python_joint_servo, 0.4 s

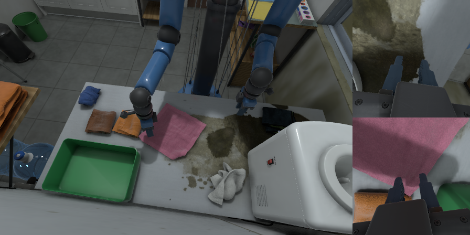R joints 10 12 78 6 -81 -123, 546 -274 817, 19 8 -98, 91 37 20, 30. L joints -14 -10 110 -1 -97 -72, 378 147 848, 6 1 -100, -100 -8 -6, 31. Torso joints 753. Base. Camera 823 -121 1540, -45 -5 -89, -15 99 2
right.servo_j([0.175, 0.214, 1.366, 0.108, -1.409, -2.139])
right.gripper.move(0.030)
left.servo_j([-0.241, -0.174, 1.917, -0.021, -1.686, -1.255])
left.gripper.move(0.031)
torso.move(0.753)
base.move(0.000, 0.000, 0.000)

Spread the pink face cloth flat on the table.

right.servo_j([0.128, 0.050, 1.605, 0.047, -1.504, -1.845])
left.servo_j([-0.380, -0.066, 1.782, -0.019, -1.657, -1.285])
